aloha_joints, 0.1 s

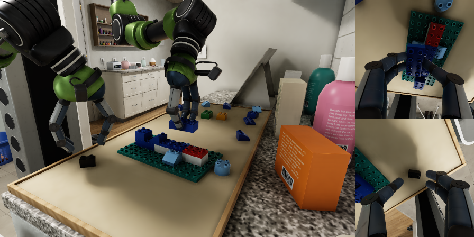R joints 8 -9 111 34 -86 116, 429 -214 74, -3 -4 -100, -52 -85 4, 43, tips 0 -31 145, 12 30 147, -12 29 147. L joints -24 25 72 33 -81 114, 576 -52 95, 0 7 -100, 2 -100 -7, 26, tips 0 21 144, 12 -22 146, -12 -21 146. Torso joints 803. Base. Camera 793 -477 251, -46 84 -30, 88 48 0
[-0.415, 0.438, 1.251, 0.573, -1.417, 1.990, 0.20, 0.000, 0.021, 0.144, 0.012, -0.022, 0.146, -0.012, -0.021, 0.146, 0.140, -0.164, 1.939, 0.595, -1.496, 2.024, 0.34, 0.000, -0.031, 0.145, 0.012, 0.030, 0.147, -0.012, 0.029, 0.147, 0.803, 0.000, 0.000, 0.000]

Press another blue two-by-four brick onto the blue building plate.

[-0.461, 0.487, 1.135, 0.594, -1.389, 1.914, 0.09, 0.000, 0.000, 0.136, 0.012, -0.005, 0.140, -0.012, -0.003, 0.140, 0.140, -0.165, 1.940, 0.595, -1.496, 2.024, 0.35, 0.000, -0.031, 0.146, 0.012, 0.030, 0.147, -0.012, 0.030, 0.147, 0.803, 0.000, 0.000, 0.000]
